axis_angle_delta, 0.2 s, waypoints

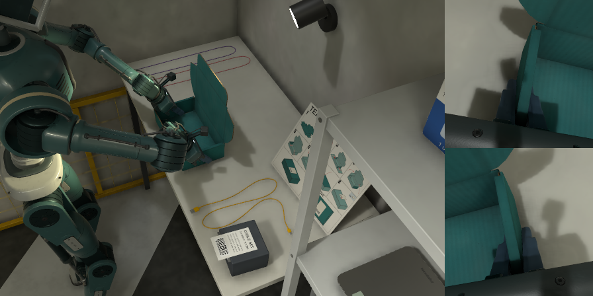R 509 -117 841, 59 1 -81, 0 -100 -1, 10. L 504 142 841, 59 3 -81, 4 -100 -1, 9. Base. Camera 124 -1141 2072, 27 62 -73, 92 -40 0

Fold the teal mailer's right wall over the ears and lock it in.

right position: 0.2 0.0 -1.8; rotation: -0.40 -0.92 -0.03 1.1; gripper: 0.9
left position: -0.1 -0.1 -1.1; rotation: 0.07 -0.99 -0.09 1.4; gripper: 0.7
base: 0.0 0.0 0.0
